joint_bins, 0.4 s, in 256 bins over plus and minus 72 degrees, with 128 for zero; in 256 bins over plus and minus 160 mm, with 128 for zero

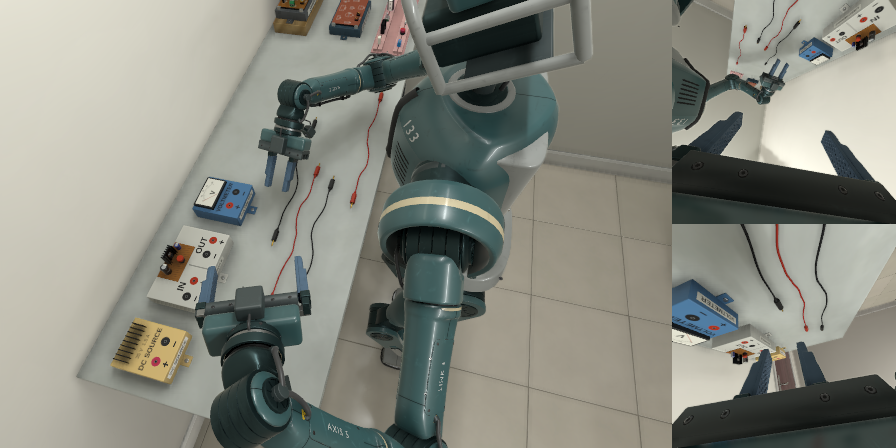R joints 43 28 -50 111 -109 70 -21, 418 26 143, 8 72 -69, -99 13 2, 36. L joints -15 61 64 119 -46 93 -37, 291 343 396, 39 -82 -41, 92 39 8, 110. Torso joints 450. Base. Camera 97 526 909, 17 -48 -86, -97 -26 -5

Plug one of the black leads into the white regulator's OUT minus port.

124 114 119 102 129 122 99 83 128 128 128 128 128 128 128 255 128 128 128 128
